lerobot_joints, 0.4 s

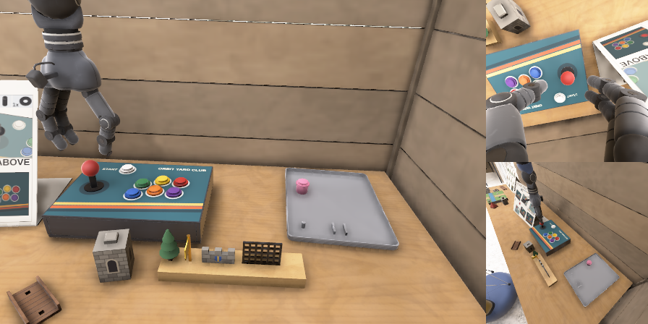R joints 120 9 127 120 40 8 119, 499 -637 168, 1 0 -100, 87 49 1, 71, tips 0 -48 177, 15 46 178, -15 46 178. Torso joints 796. Base. Camera -149 -472 443, 65 -60 -47, -67 -74 3
{"j1.pos": 120.5, "j2.pos": 9.0, "j3.pos": 127.2, "j4.pos": 119.6, "j5.pos": 40.5, "j6.pos": 8.0, "j7.pos": 118.6, "grip.pos": 47, "thumb_x.pos": 0.0, "thumb_y.pos": -47.8, "thumb_z.pos": 176.7, "index_x.pos": 15.2, "index_y.pos": 46.2, "index_z.pos": 178.0, "middle_x.pos": -15.2, "middle_y.pos": 45.7, "middle_z.pos": 178.1, "t1.pos": 796.0, "forward.pos": 0.0, "left.pos": 0.0, "turn_left.pos": 0.0}

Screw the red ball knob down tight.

{"j1.pos": 126.1, "j2.pos": 6.4, "j3.pos": 123.4, "j4.pos": 121.1, "j5.pos": 41.4, "j6.pos": 13.8, "j7.pos": 117.9, "grip.pos": 100, "thumb_x.pos": 0.0, "thumb_y.pos": -90.5, "thumb_z.pos": 176.9, "index_x.pos": 15.2, "index_y.pos": 89.8, "index_z.pos": 178.4, "middle_x.pos": -15.2, "middle_y.pos": 89.7, "middle_z.pos": 178.6, "t1.pos": 796.4, "forward.pos": 0.0, "left.pos": 0.0, "turn_left.pos": 0.0}
